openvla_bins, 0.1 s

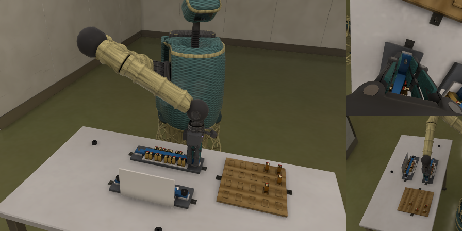R 86 182 1280, -3 88 48, -28 46 -84, 22. Base. Camera 1703, 2 -87 -49

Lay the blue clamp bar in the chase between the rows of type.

128 128 129 128 128 128 74 128 128 128
